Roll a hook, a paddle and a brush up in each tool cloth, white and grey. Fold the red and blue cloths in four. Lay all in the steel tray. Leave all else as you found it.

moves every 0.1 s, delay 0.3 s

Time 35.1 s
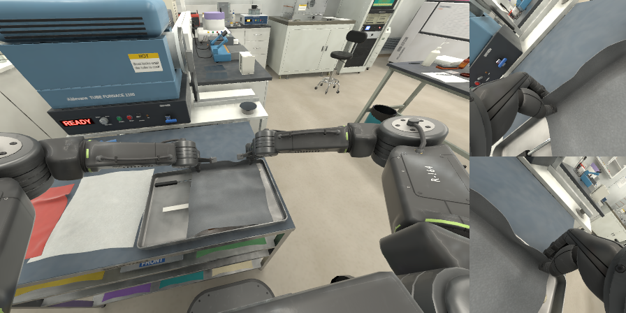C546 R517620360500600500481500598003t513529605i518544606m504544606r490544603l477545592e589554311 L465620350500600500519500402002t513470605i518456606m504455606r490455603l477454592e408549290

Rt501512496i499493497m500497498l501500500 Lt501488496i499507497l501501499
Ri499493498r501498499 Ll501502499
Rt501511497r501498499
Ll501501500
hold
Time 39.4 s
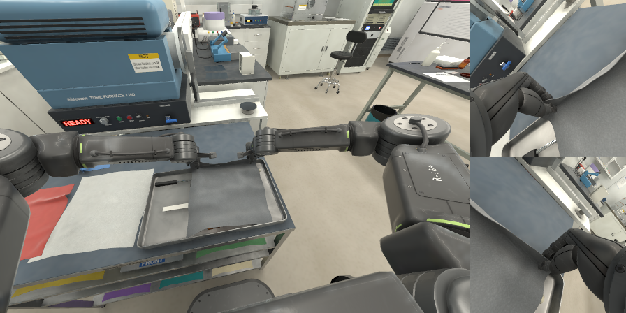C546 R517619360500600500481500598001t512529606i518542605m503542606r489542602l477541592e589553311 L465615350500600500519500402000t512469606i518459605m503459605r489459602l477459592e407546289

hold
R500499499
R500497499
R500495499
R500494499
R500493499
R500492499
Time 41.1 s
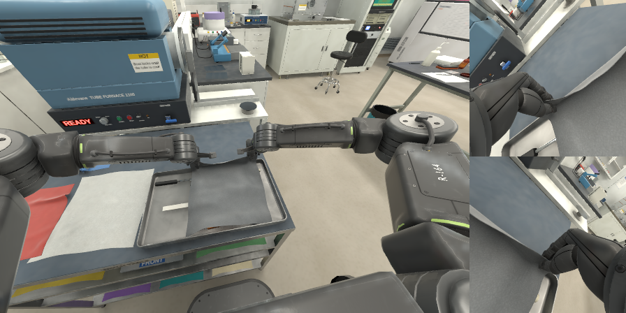C546 R517615360500600500481500598000t512530605i518540605m503541605r489541602l477541592e590551311 L465615350500600500519500402000t512469605i518459605m503459605r489459602l477459592e407546289

R499493501501500500500t501510497i499495498m501498499 L499493501501500500500t501490497i499505498m501501499r500501500
R498487503502500501500t501511497 L498486502502500500500t501488496i499506498m501502499
R497481504503500501500i499494498e497491501 L497480504503500500500
R497479505503500501500 L496478504503500501500m500502499r500501499e498488497
R497478505503500501500m500497499 L496478505503500501500e500487498
R497478506503500500500t501511496 L496477506504500501500
R496478510505500501500 L495478510505500501500
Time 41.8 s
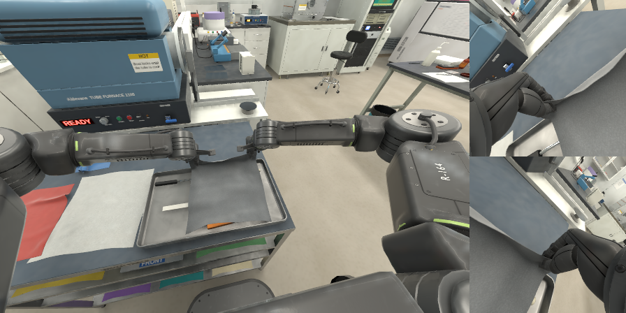C546 R516611361499600502481498598000t513531605i518540605m504541605r489541602l477541592e590550311 L464612351500600502519502402000t512468605i517460605m504459605r489460602l477459592e407545289

R494478514506500501500 L494478514506500501500
R492478517507500501500 L492479517507500501500
R491478519507500501500 L491479518507500501500
R491479519508500501500 L491479519508500501500
R491479519508500502500 L491479519508500501500
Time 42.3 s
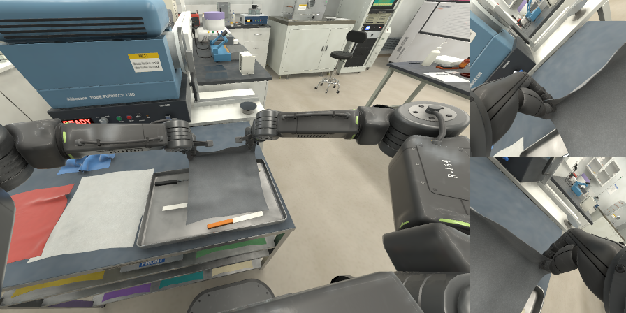C546 R515604364499600506481493598000t513531605i518540605m504540605r489541602l477541592e589546311 L463604355499600506519506402000t512468605i517460605m504459605r489461601l477459592e406540288

R492479519508500502500 L491479519508500501500
R491480520508500502500 L490480520508500502500e502494500
R490485522508500501500 L489485522508500502500e503496501
R488491524509500501500 L488491524509500502500
R487496527510500502500e483503508 L486496527509500502500
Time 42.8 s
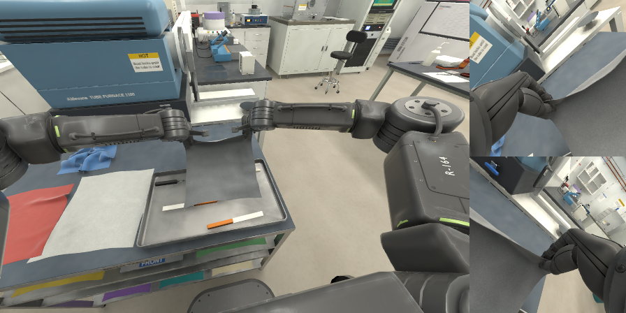C546 R511596372497599516482484597000t513531605i518540605m504540605r489541602l477541592e587545312 L459596362497599516518516403000t512468605i517460605m504459605r489461601l477459592e406539287

R486499528510500502500 L486498528510500502500
R486499528510500502500 L486499528510500502500
R486499528510500502500 L486500528510500502500
R486499528510500502500 L485500528510500502500
R487501528510500502500 L486500528510500502500
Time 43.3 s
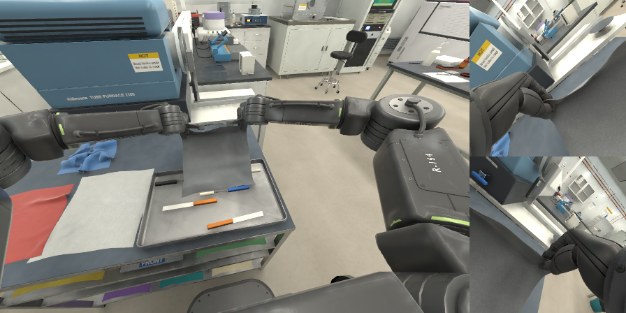C546 R506592383495596528482472594000t513531605i518540605m504540605r489541602l477541592e581545315 L454593374495596528518528406000t512468605i517460605m504459605r489461601l477459592e407538288

R487505527510500502500 L487505527510500502500
R489510527509500502500 L488509526509500501500e510514508
R490514526508500502500 L489514525508500501500e512516509
R490516525507500501500 L490515525507500501500
R490516525507500501500e475515505 L490516525507500501500
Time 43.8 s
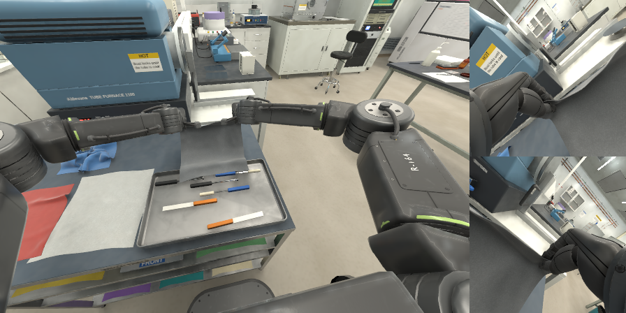C546 R502593394493592538483461590000t513531605i518539605m504540605r489541602l477541592e574548317 L450593384492592538517539409000t512468605i517460605m504459605r489461601l477459592e408543289

R490517525507500501500 L490516525507500501500
R490516525507500501500 L489516525507500501500
R491517525507500501500 L490517524507500501500
R492519522506500501500 L491519522506500501500
R494521519505500501500 L494522519505500501500
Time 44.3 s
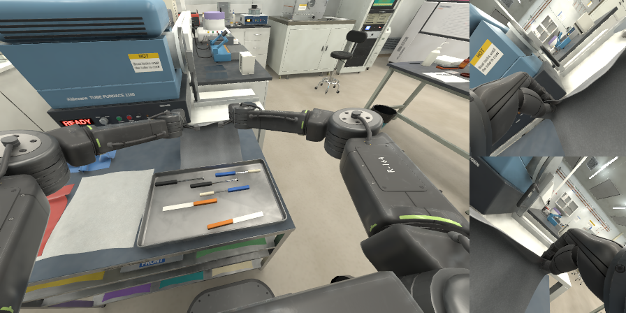C546 R497599405491588547483452586000t512531605i518539605m504540605r489541602l477541592e566554320 L445599395491588547516548414000t512468605i517460605m504459605r489461601l477459592e413549292

R495524517504500501500 L495523517
R496524516 L496524515503500501500
R496524515503501501500i499495498 L496523515503500501500
R496524515503501501500 L495524515503500501500
R496524515 L495524515503500500500
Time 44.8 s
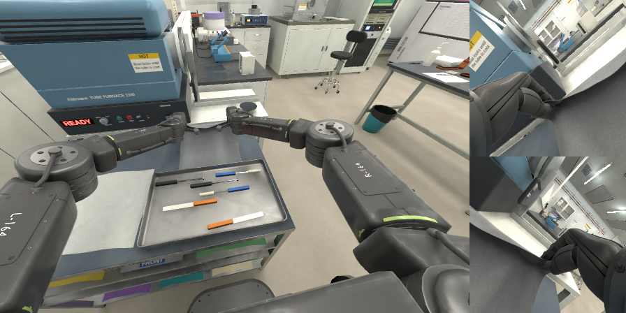C546 R494607414490584553484446583000t512531605i518539605m504540605r489541602l477541592e557562320 L442607404490584553516554417000t512468605i517460605m504459605r489461601l477459592e419558295

R497523514503500500500 L496523513503500500500
R498517509 L497517509
hold
hold
hold
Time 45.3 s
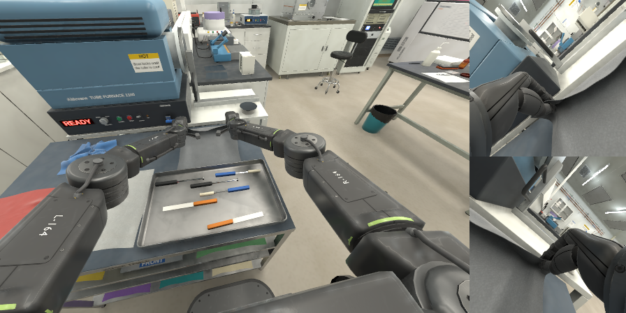C546 R493615420489583555485444581000t512530605i518539605m504540605r489541602l477541592e545570318 L441616410490583555515556419000t512468605i517460605m504459605r489461601l477459592e430568297

hold
hold
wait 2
R501500498t501510497i499496498m500499499r500501500l500501500 L500499497t501490497i500504499m500500499r500498501l499499500
R501501499t501502499i500505501m499507501r500508501l498508501 L500500498t501499499i501495501m500493501r500491502l498494501
R500502499t500492499i500516502m499517501r500512501l499518501 L500501498t500509499i500485501m500484501r499486501l498483501
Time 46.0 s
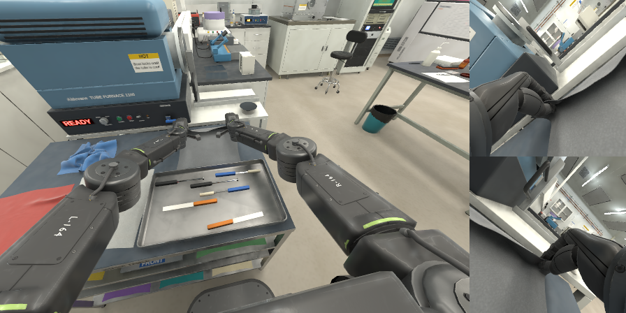C546 R492618421489582556485443581000t512530605i518539605m504540605r489541602l477541592e540573317 L440618412490582556515557419000t512468605i517460605m504459605r489461601l477459592e436572297

R501502499t501488499i500517501m500519500r500515500l500519500 L500501498t500514499i500482500m500482500r500485500l500482500
R500502499t500488500i500517500r501510500 L500501498t500514500m500488499l501488499
Rt500493500i500510499r500508500l501506499 L500501498t500508500i500492499m500494499r501491500l501494499
R500501498 L500502498t500503500m500498500l501496499
R501500498t500501500i500501500m500499500r500502500 L500500498i500499500
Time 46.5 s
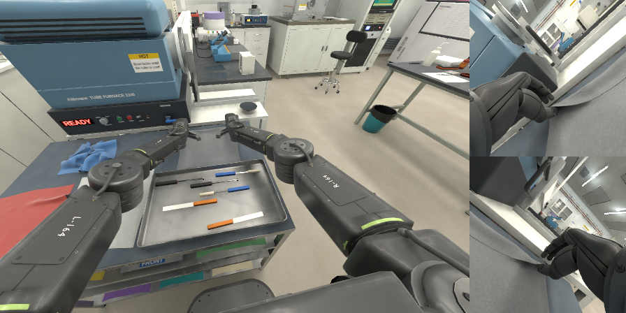C546 R492619422489582556485443581015t513525604i518551606m503554606r489553602l476556593e538573317 L440619412490582556515557419016t512474604i518447606m503445606r489448602l475445593e437572297

R501493498499500500500t500499500i500501500m500501500r500502500l500502500 L500493497499499500500t500501500i500499500m500499500r500498500l501497500
R501484497498500500500t500498500i500502500m500502500r500502500 L500484497498499500500t500502500i500498500m500498500r500498500
R501477497497500500500r500502500 L500477496496500500500l500498500
R501474496496500499500t500498500i500502500m500502500r500502500l500502500 L500473495496500500500t500502500i500498500m500498500r500498500l499496500
R501473496495500499500 L499472495495500499500
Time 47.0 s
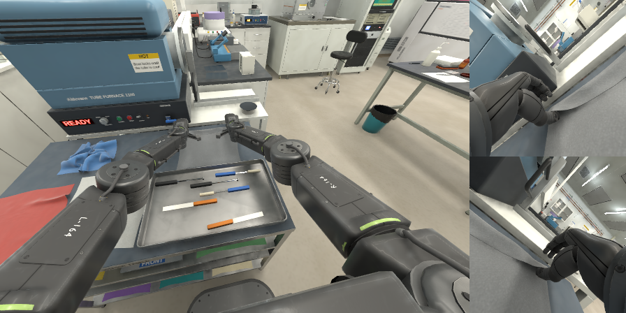C546 R492619422489582556485443581029t513518604i518560606m503560605r490561602l477563592e536574316 L440620412490582556515557419030t512482604i518439605m503439605r490439602l477437592e440573298

R501473494495500499500t500498500i500501500m500502500e513477507 L499473493495500499500m500499500r500498500l498494500e483474501
R505474482492500499500t500499500m500501500r500501500e529471508 L499474481492500498500
R510476467490500498500t500499500i500501500m500501500r500501500l500501500 L501475465489500498500t500501500i500499500m500499500
R516477454487500497500 L501477451487500497500l500501500
R518479447485500497500t500499500i500501500m500501500r500501500 L502478443485501497500t500501500m500499500r500499500l500501500
